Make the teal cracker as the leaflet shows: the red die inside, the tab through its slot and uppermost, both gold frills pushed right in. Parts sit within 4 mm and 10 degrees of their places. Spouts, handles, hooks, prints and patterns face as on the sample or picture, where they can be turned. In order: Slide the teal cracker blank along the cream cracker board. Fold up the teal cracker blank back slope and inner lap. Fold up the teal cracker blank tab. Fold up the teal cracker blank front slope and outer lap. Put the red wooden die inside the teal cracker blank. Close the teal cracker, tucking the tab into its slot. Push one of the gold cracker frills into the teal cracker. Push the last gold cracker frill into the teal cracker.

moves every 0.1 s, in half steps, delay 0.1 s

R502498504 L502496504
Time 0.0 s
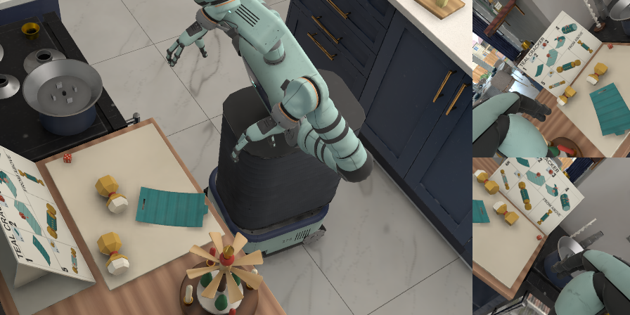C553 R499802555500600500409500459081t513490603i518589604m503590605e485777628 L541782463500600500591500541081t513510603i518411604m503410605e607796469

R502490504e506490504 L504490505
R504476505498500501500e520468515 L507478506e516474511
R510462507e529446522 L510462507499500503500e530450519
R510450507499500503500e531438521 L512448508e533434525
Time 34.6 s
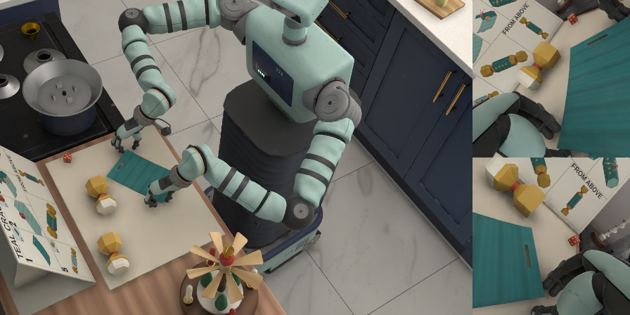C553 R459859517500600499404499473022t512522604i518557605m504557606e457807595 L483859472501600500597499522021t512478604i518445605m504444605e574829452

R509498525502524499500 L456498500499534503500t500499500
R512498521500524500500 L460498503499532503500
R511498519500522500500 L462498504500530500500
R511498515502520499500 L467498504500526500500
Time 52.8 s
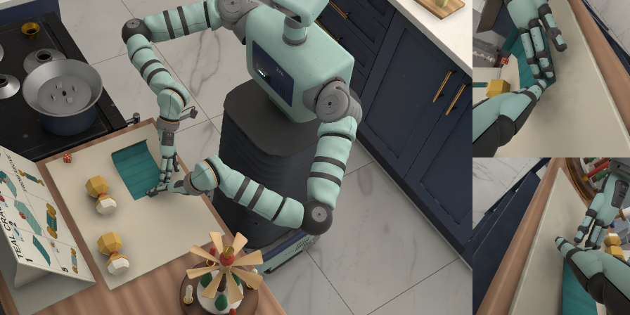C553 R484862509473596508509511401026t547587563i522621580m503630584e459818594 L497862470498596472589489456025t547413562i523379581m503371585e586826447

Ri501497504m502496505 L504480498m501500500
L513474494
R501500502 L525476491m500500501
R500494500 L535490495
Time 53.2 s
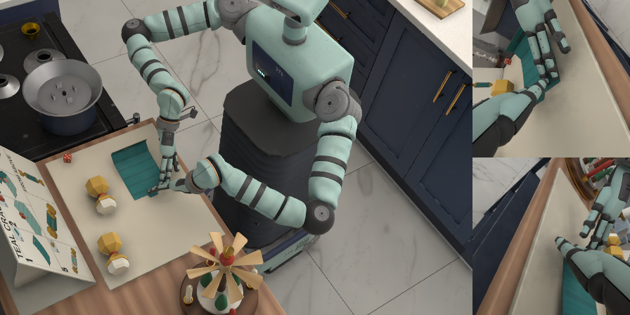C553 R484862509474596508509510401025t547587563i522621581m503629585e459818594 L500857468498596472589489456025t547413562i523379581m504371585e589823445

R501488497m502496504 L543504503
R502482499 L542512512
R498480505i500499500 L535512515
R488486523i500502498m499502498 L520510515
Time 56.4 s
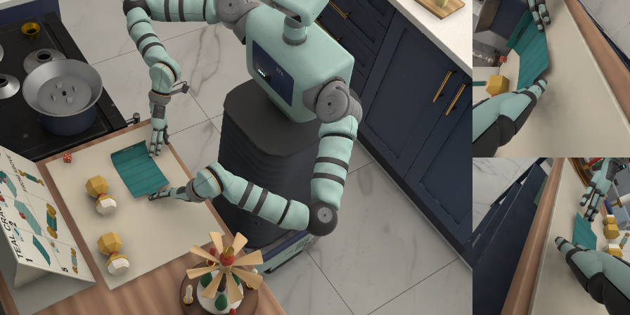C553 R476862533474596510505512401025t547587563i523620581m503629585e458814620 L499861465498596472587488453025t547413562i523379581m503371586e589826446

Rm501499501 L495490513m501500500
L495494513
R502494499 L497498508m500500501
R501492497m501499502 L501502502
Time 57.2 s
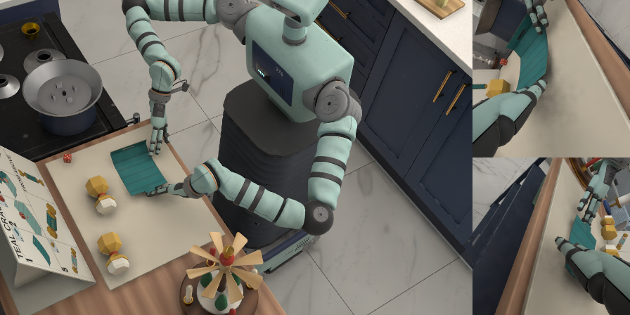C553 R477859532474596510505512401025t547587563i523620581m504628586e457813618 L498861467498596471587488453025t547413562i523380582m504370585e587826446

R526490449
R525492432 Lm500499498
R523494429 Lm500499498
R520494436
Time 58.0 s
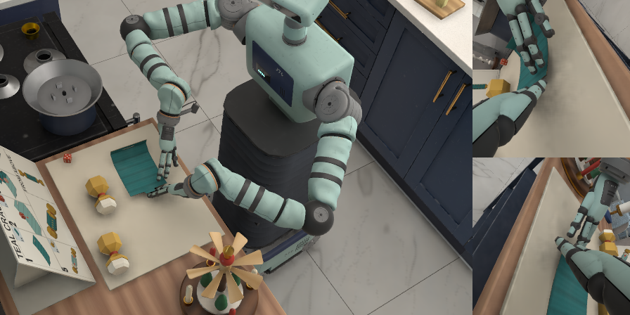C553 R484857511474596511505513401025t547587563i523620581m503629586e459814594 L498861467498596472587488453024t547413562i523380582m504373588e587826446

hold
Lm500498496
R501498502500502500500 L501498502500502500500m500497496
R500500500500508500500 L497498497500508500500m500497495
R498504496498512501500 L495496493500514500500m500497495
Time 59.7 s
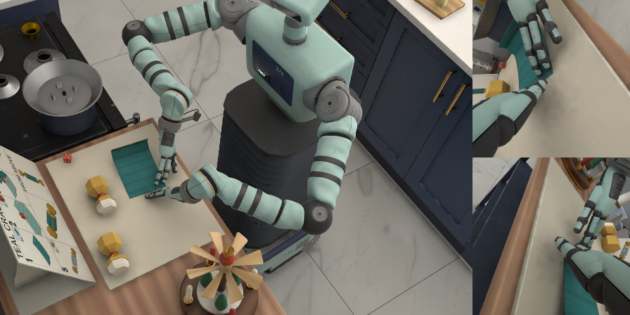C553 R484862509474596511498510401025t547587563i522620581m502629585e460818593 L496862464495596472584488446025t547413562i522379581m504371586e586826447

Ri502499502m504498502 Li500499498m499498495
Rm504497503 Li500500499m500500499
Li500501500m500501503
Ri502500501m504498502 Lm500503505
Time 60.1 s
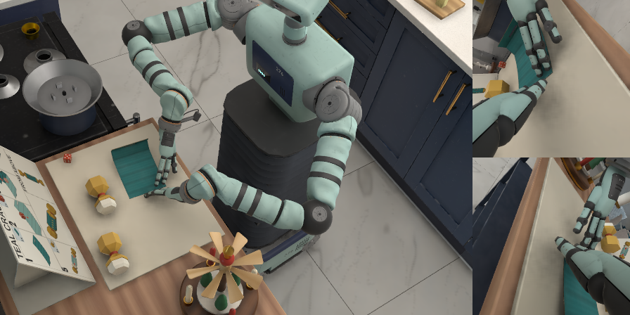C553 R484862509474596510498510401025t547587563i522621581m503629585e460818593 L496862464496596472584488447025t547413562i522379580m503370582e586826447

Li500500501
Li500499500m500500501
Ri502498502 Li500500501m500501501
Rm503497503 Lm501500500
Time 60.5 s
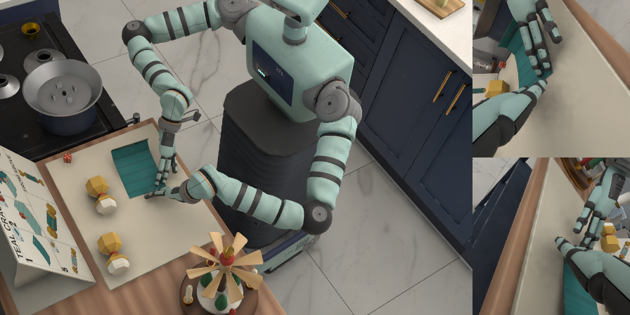C553 R484862509474596510498510401026t547587563i522621581m504630585e460818593 L496862464496596472584488447025t547413562i522380581m503371585e586826447

L498496501500502500500i500499500
Ri502499501 L492496501500504500500
Rm503497503 L489492505500504500500
Rm503497504 L493488510
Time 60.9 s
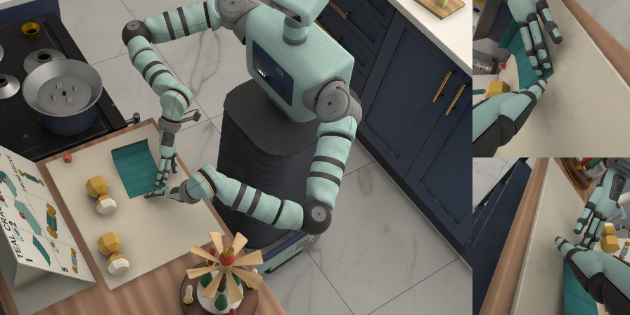C553 R484862509474596510498510401025t547587563i522621581m504629585e460818593 L494861464495596472583488445025t547413562i522379582m504371585e585826447

L495488513i500501501
L495490518m499500500
Ri502498502 L494496516
L496502511i501499499
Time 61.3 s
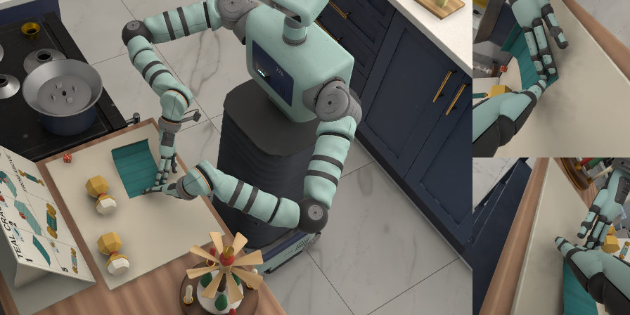C553 R484862509474596510498510401025t547587563i522621581m504629585e460818593 L493860467495596472582488445024t547413562i522381584m504371585e582825447

L498506505i501498497
L501508502i501499498
L503506501
Rm503497503 Li501498497
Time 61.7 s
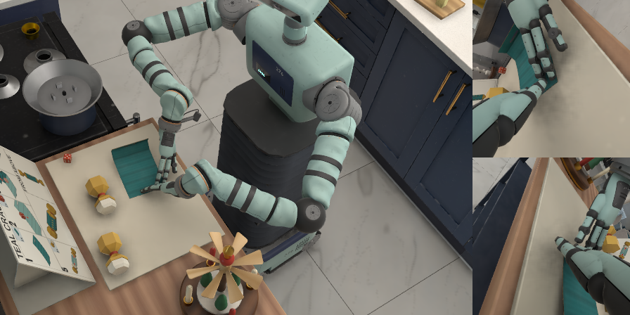C553 R484862509474596510498510401025t547587563i523621581m504629586e460818593 L492861468495596472582489445025t547413562i522380581m503371585e582827448

L502494499i501499498m501500501
L502486499i501499499
L507478497i500500501m501501501
L517474490i500501502m500500499
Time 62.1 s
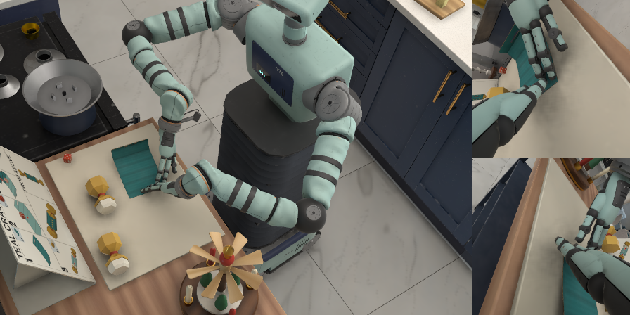C553 R484862509474596510498510401025t547587563i523621581m504629585e460818593 L493860468495596472582488444026t547413562i523378579m504371585e583825447

R502498499 L529482487m500499499
R503490497 L541498493m500500499
R503484497m503497503 L542508501
R502480499i500500501 L541512508m500501501
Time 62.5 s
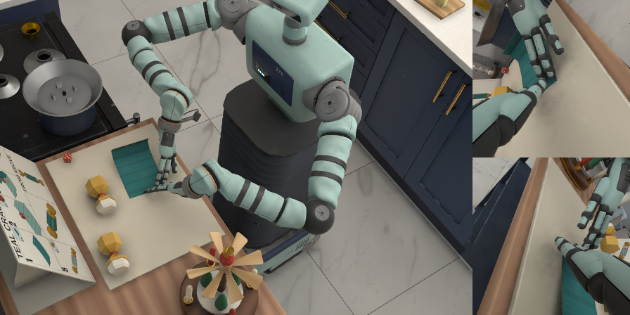C553 R484861508475596511498511401023t547587563i524619582m505627587e460817591 L500858466495596472582488445025t547413562i523379581m504371585e590824445

R496484515i499501499m499501499 L529512511
R489490533500502500500i498501499m497502498 L515510513
R486496539500504500500m497503497 L505506511
R489498535i499500500
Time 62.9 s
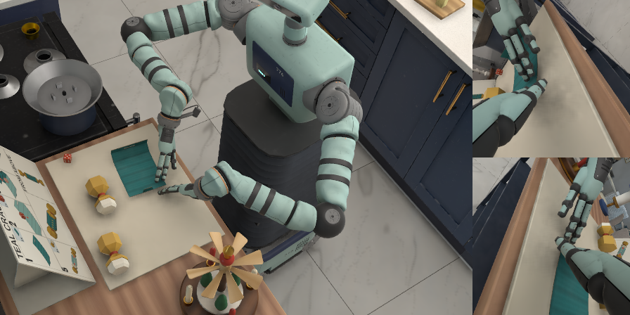C553 R482859512474596512497512401023t547587563i523619584m505627587e458815596 L505861468495596472582488445025t547413562i523379581m504371585e594825445

R493498523502502499500i500499500
hold
hold
R503496501i500504495
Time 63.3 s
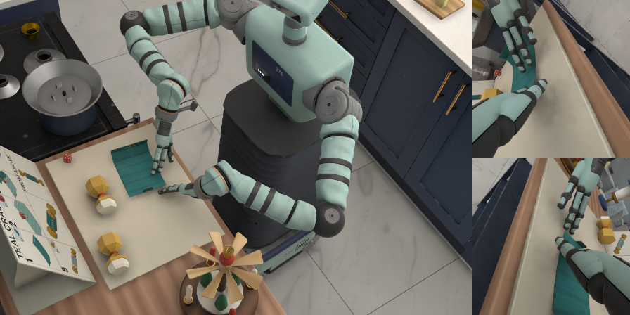C553 R481859516475596513496512401023t547587563i522616587m504629586e458814599 L505861468495596472582488445025t547413562i523379581m504371586e594825445

hold
L498498505
L494498511500502500500
L495498513
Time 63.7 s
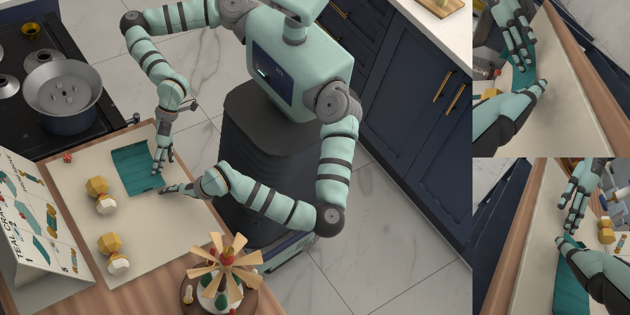C553 R481859516475596513496512401024t547587563i522618585m504629586e458814599 L504862468495596472582488444025t547413562i523379581m504371586e593825445

L498494510
L499490507
Ri500499500 L499488507
R503498501i501502497 L499494507
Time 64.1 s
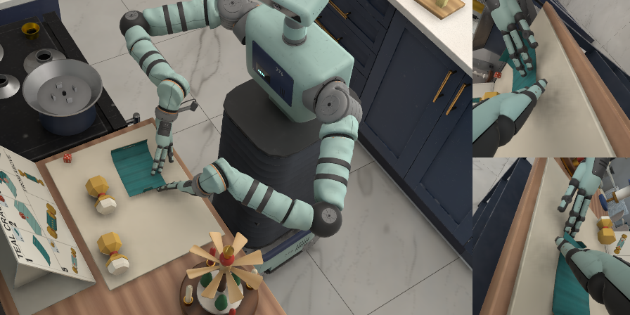C553 R481859516475596513496512401024t547587563i522618585m504629586e458814599 L503861470495596472582488444025t547413562i523379581m504371586e592825445

R503498501498502501500 L500504504
R503498501 L500506504
R503502501 L500504504
R503504501i500503496 L500500504
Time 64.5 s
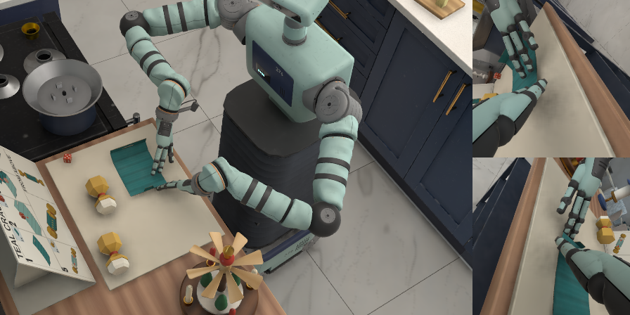C553 R481859516475596513495512401023t547587563i522618585m504629586e458815599 L503861471495596472582488444025t547413562i523379581m504371586e591826445

R501506502
R501508502
R501506502
R501506502
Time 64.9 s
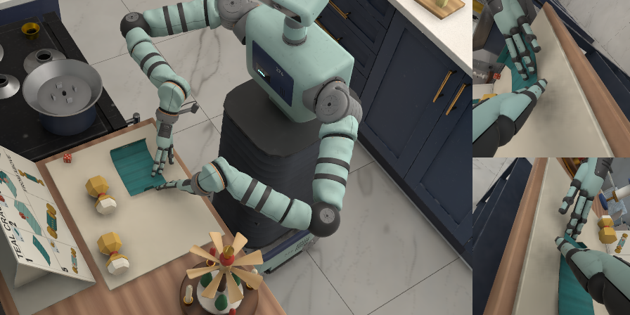C553 R482861516475596513495512401024t547587563i522619584m504629586e458816599 L503862471495596472582488444025t547413562i523380581m504371585e591826445

R501508502i501502496
R501508502
Ri502502497
Ri502501497 L501498502
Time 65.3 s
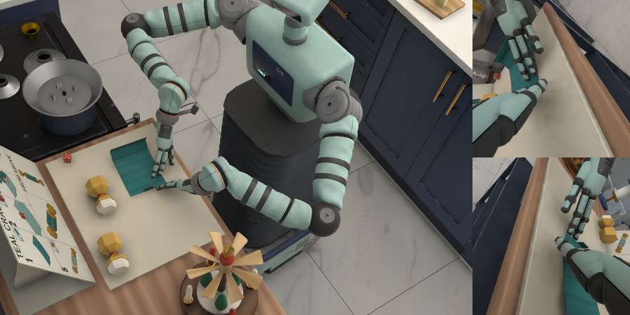C553 R482862516475596511495510401025t547587563i521620582m503630585e458817599 L503862471495596472582488444025t547413562i522380582m503371586e591826445

R500502500504500500500i502501497
Ri502501497m501499502
Ri503501497 Li501499499
Ri503501497 L502498505499496498500
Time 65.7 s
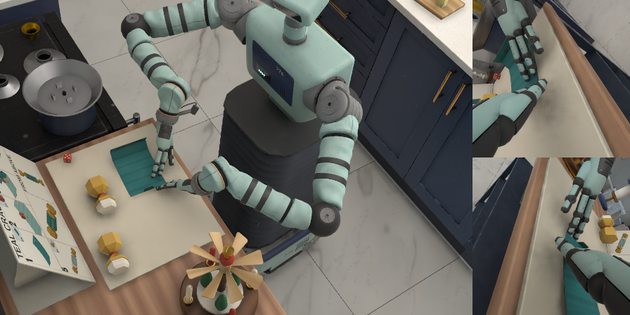C553 R481862516475596511495510401025t547587563i521621582m503630585e458817599 L503862471495596472582488444025t547413562i522380582m503371586e591826445

Ri503501496m501499501 L504500509499492498500i501499498
L503500512500494500500
Ri502499498m501498501 L501500513m501501500
Ri502502495m501498502 L501494513
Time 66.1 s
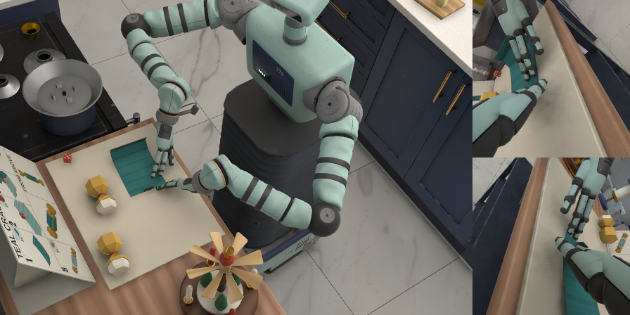C553 R482862516475596511495510401025t547587563i524621579m503629586e458817599 L503862473496596472584489448024t547413562i521381582m502371586e591826446

Ri499501500m501499500 L501486513i503497497m503500500
Ri499502500 L496482517m503501501
Ri498498505m502500499 L492482521i505496496
Ri499498503m503500499 L490488517i501500500m500499499
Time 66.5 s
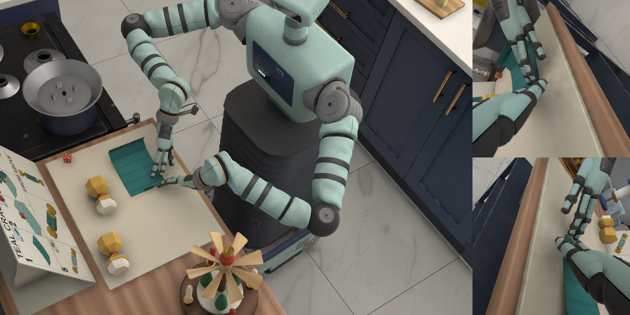C553 R481862516474596511495510401026t547587563i524623577m502629586e458817599 L503860475496596472584488448024t547413562i523379580m505373587e589825445

Ri499498503m503499499 L492498517m499498499
Rm503498500 L495502513i499501502
Rm503499498 Li499501501m499500500
Ri500498502m503500497 L502496499m499500500
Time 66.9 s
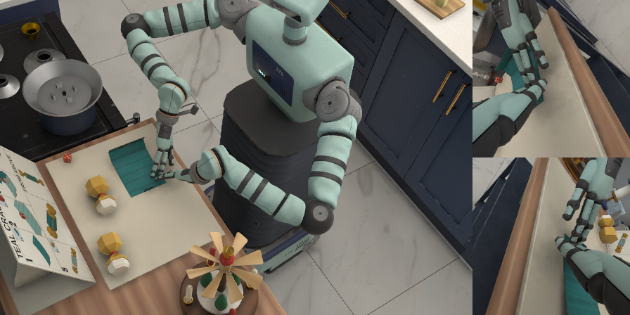C553 R481862516475596511495510401026t547587563i523622580m503629585e458817599 L501859478496596472584488447025t547413562i523379581m504371585e587825446

Rm503499498 L503494497
Ri500498503 L506494493
Ri500497503 L509496490m500501500
R503496501m501499501 L508500488m501500500
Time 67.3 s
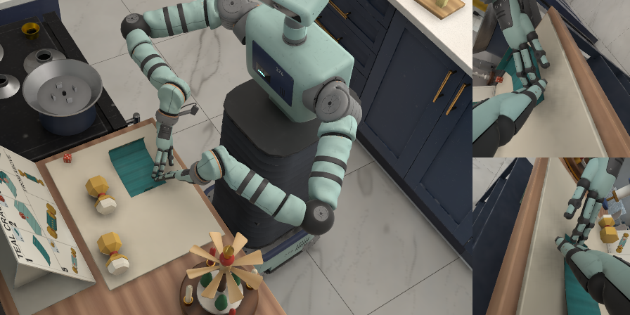C553 R481862516475596512495511401026t547587563i522622580m505629582e458817599 L502859477496596472584488447025t547413562i523380581m503370585e588824446

R501490497i500498502m500499502 L508502488
R500484496i500497503m499499503 L504504489
R502478499i500497503m498500502 L499504492m500501501
R497482512500498500500i501500500m498500503 L498504495
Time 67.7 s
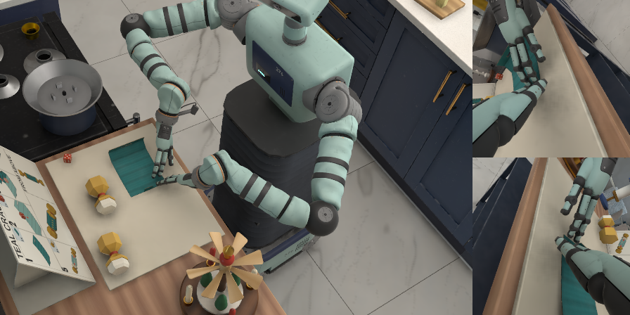C553 R481860515475596513495512401024t547587563i522619582m505628584e458815598 L503860474496596472584488447025t547413562i523380581m504370585e590825445

R486492528500494500500i500502499m499499503 L498504501
R481496532500494500500i500502498m500499502
R484498529500496500500m500501500
R491498519m500501499
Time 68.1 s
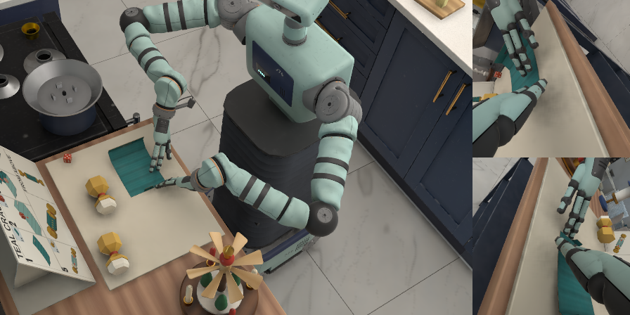C553 R478859520474596512498512401024t547587563i522620582m504628587e457814605 L502861474496596472584488447024t547413562i523380581m504371586e590825446

R499498507500498500500i500499500
Ri500499500
Ri500502497
hold
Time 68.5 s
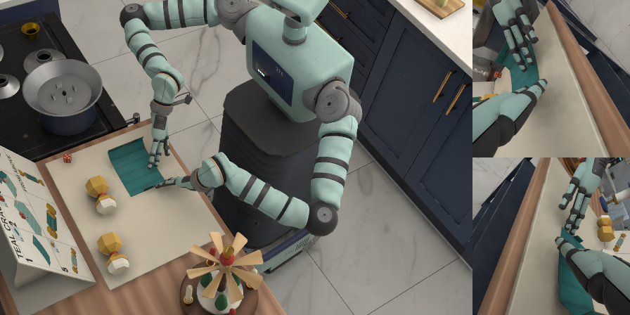C553 R477859521474596511500512401023t547587563i522616586m504629586e457814606 L502861474496596472584488447024t547413562i523380581m504371586e590825446

R496494515500496500500 L506494504500494500500
R487494530500490500500 L513490505500490500500
R489498535500492500500 L516492502498492501500
R496502535 L516498497
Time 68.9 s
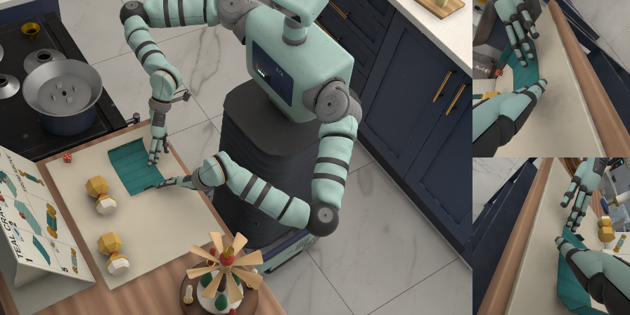C553 R476858525474596510504512401023t547587563i522618585m504629586e457813613 L504860474497596472587488451024t547413562i523380581m504371586e591825445

R499506522 L512502497e507510501
R500510509 L504506498
R500512504 L499506503
R500510504 L498502505
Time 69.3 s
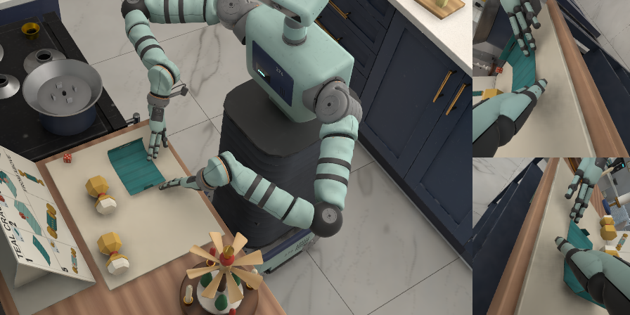C553 R475861529474596510504512401023t547587563i522618585m504629586e457814616 L505862473497596472587488452025t547413562i523380581m504371586e592826445

R501506506i501503496 L499500507i500500501
L499500507
R501502502i501502497 L497498508499500498500
L496496506i500502502
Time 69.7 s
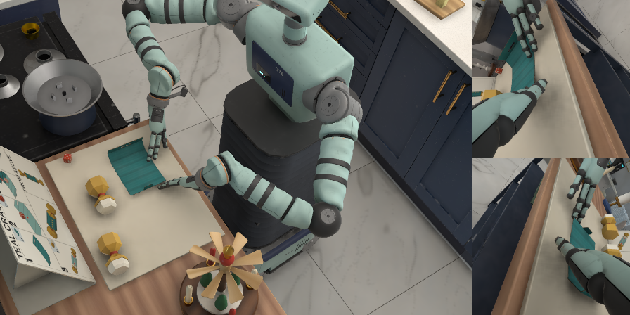C553 R475862530474596510504511401025t547587563i521620583m503630585e457815617 L505862475497596472587489452025t547413562i522379581m503371585e591827446

Ri502502497 L497494508i500503503m501500500
Ri502502496 L495488509i500502502
Ri502501496m500499502 L495486509i501499499
Ri502501496 L497488508i500498497
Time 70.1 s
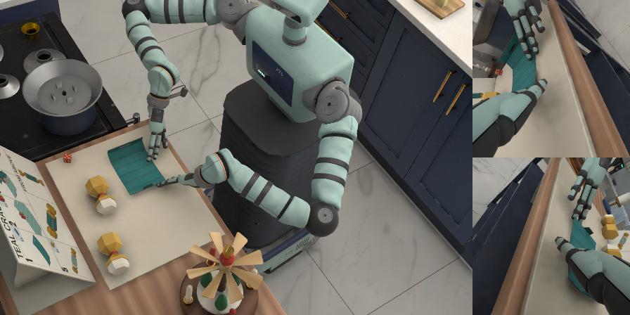C553 R475862530474596509504511401025t547587563i522620582m503630585e457815617 L504860476498596472587488452024t547413562i522381584m504371586e589826446

R502496499 L499492507
R503488497i501500499m501497503 L502498504i500499499
R504480489i499499502m501496504 L503504501i500499499
R507474482i499499503 L503504501
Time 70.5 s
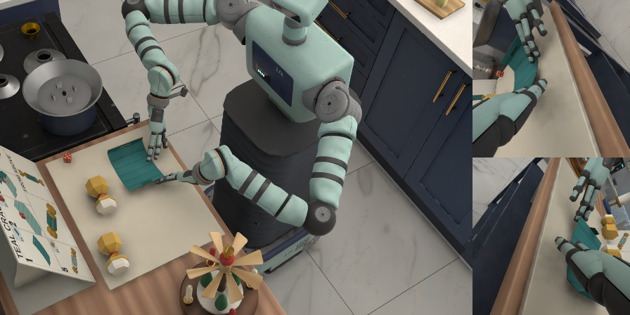C553 R475861529474596510504512401025t547587563i524621579m504628587e457814615 L503860477498596471587488452025t547413562i522379581m504371586e589826446

R511476467m500501498 L501502502
R516484452m500503497 L501502502
R517496455i500501500
R513504470 L502498499
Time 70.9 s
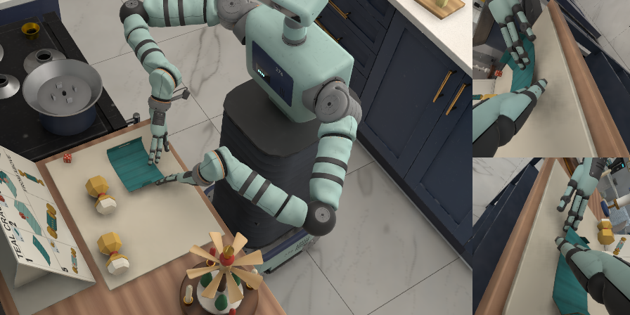C553 R477857521474596511504512401024t547587563i523620582m504628586e457813605 L503861477498596471587488452025t547413562i522379581m504371586e589826446

R507508486
R504510498
R502510504
R501510502i500499500
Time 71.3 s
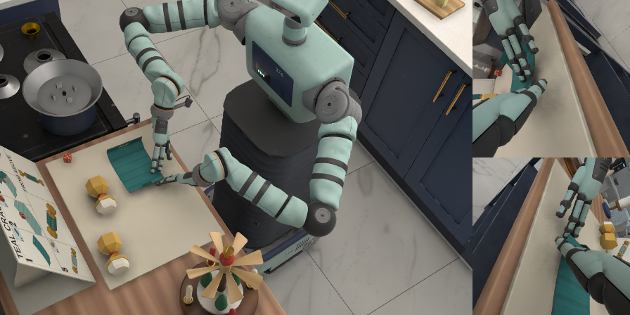C553 R479860518474596511504512401025t547587563i523621581m504629586e457815603 L503861477498596471587488452025t547413562i522379581m504371586e589826446

R501512502
R501514502i500498501m500501499
R501510502i500500501m500501499
R501506502i500499501 Li501499499
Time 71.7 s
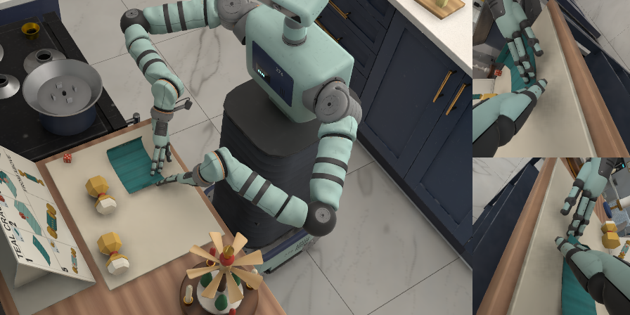C553 R479862518474596510504511401026t547587563i522621580m503631584e458817604 L503861477498596471587488452024t547413562i522380582m504371586e589826446

hold
Ri501499501m501499501
R501502502i501498502m501498501 Li501499498m499500500
Ri501499501 L500496504
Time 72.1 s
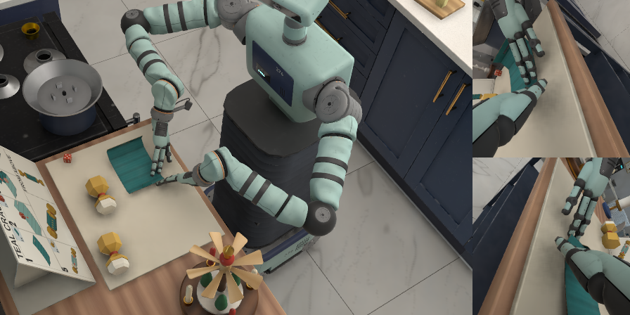C553 R479862518474596509504510401026t547587563i522621580m503631583e458817604 L503861477498596471587488452024t547413562i522380582m504371586e589826446

Ri501498502m501498502 L497492508i501498498
Ri502499500m501498502 L495488509
Ri502498501m501497503 L495486509i501498498m501500500
Ri502499500 L494488511i500498497
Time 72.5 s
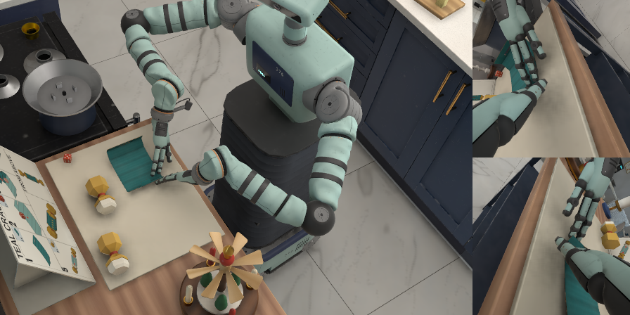C553 R479862518474596509504510401026t547587563i522621581m503630584e458817604 L502860478498596471587488452025t547413562i523380582m503371586e587826446

Ri502498501m501497503 L491490515i500498498
Ri502499500m501500501 L491496515
Ri502498500 L493500514i500498497
Rm501499502 Li500498497
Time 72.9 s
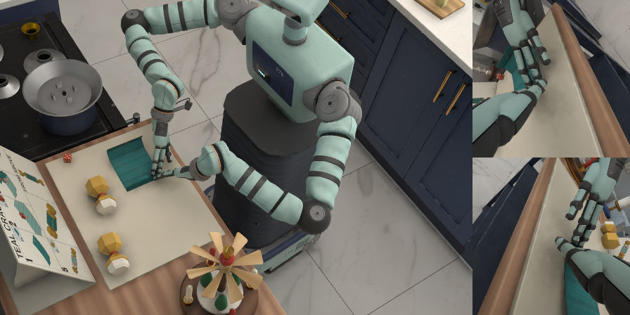C553 R479862517474596509504510401025t547587563i522621581m503630584e458817604 L501859480498596471587488452025t547413562i522379581m504371586e584826447

Ri502499499m501497504 Li501498497
Ri502498499m501496505 L502498499500498500500i501499498
Ri502498501 L504496498
Rm501495505 L506496493500500500500
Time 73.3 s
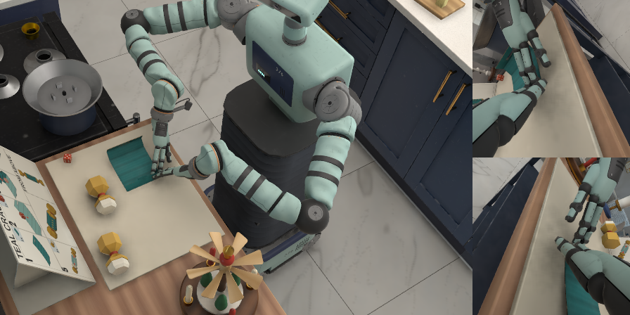C553 R479862518474596509504510401025t547587563i523620579m504630584e458817604 L501859481498596472587488453025t547413562i523378579m504371586e584826447

Ri501499502 L509496490
R502496499m501495505 L509498490
R502488495i500499502 L509502490
R500482496m501495506 L504504489i500501502
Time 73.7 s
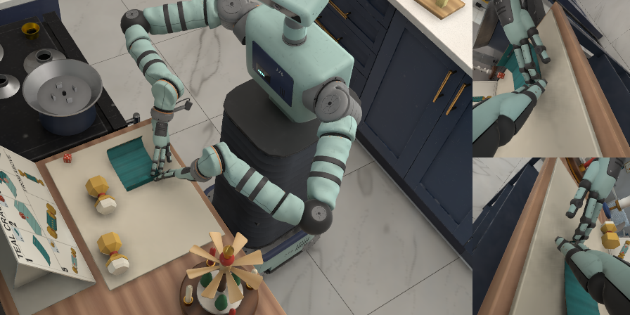C553 R479862517474596509504511401024t547587563i524620580m504628586e458816603 L502859478498596472587488453025t547413562i523378579m504371586e587825446

R500480500i499500501 L500504489
R495484513m500501499 L498504495
R485490526m499504496 L498504501
R481496530i499501500
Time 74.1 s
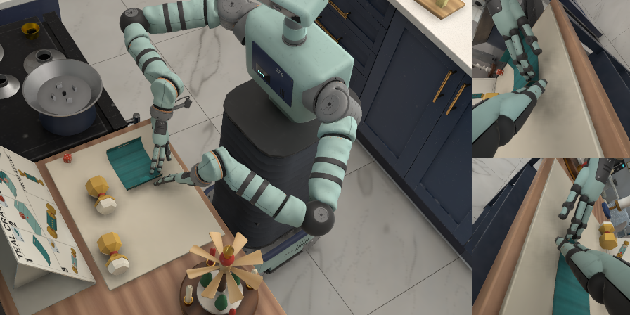C553 R478859518474596510504512401023t547587563i523620581m504625589e457814605 L502861476498596472587488453025t547413562i523379581m504371586e587826446

R483498527500498500500
R490498517i499500501
R497496508i500500501
hold
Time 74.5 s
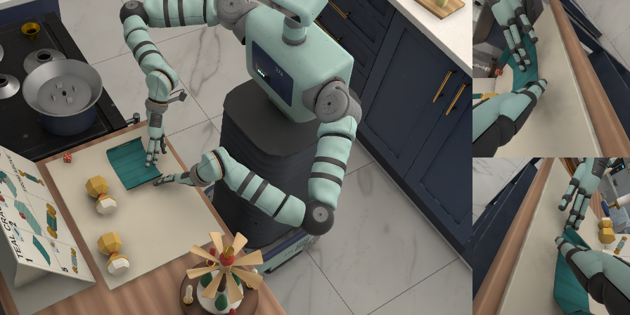C553 R474859523474596510505512401025t547587563i522620581m504629586e457813610 L502861477498596472587488453025t547413562i523379581m504371586e587826446

hold
R501502502 L502498504
R501504502 L500498504
R501506502 L498498505
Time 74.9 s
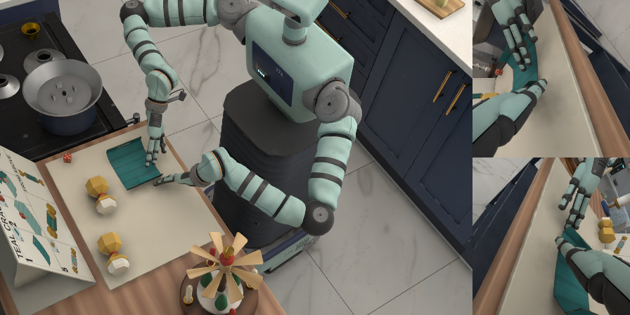C553 R474859523474596510505512401025t547587563i523621582m504629586e457814610 L502861477498596472587488453025t547413562i523379581m504371586e587826446

R501508502 L498498505
R501506502 L499498507
R502506504 L499498507m499500500
R502506505 L498500505
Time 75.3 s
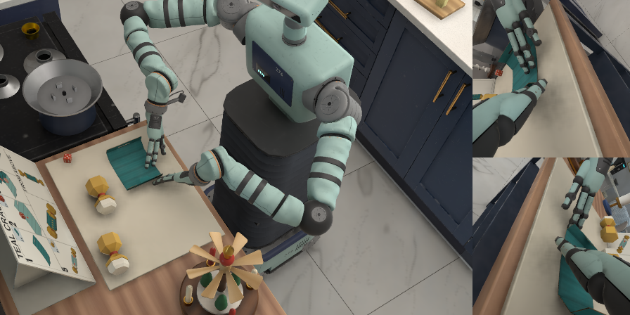C553 R474861523474596510505512401025t547587563i523621582m504629586e457815611 L501861478498596472587488453025t547413562i523379581m504371586e586827447

R502506505i500498502m500501499 L498498505
R502506504i500498502 L499486507
Ri501498502m501500499 L496474511m501500500
Ri501499501m502499501 L491470515
